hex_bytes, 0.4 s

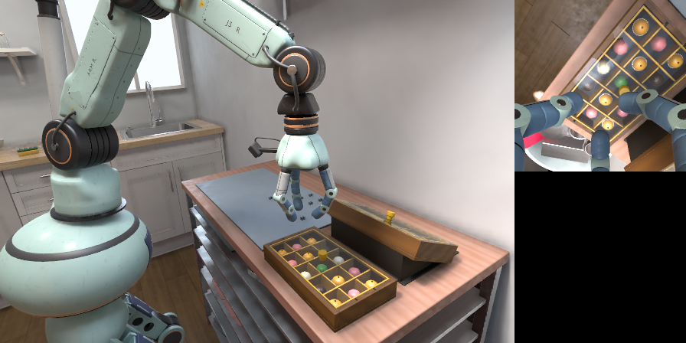R 67 250 489, -2 100 -2, 79 2 61, 36, tips 0 -26 146, 23 13 146, -23 13 146. Base. Camera 425, -2 32 95, 100 8 0

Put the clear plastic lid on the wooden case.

done
